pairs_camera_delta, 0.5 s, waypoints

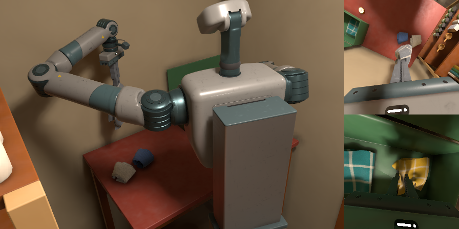R 266 -26 1889, 21 68 70, 82 -51 24, 20. L -253 -138 1383, 6 85 53, -36 51 -78, 2. Base. Camera 980, -7 -86 -50

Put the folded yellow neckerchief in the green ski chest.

R: position x=-31 y=+9 z=-15 rotation rx=-3.0 ry=-2.4 rz=+3.6 grip=+3 | L: position x=+0 y=+0 z=+0 grip=+4 | base forward=+0 left=+0 turn_left=+0.0
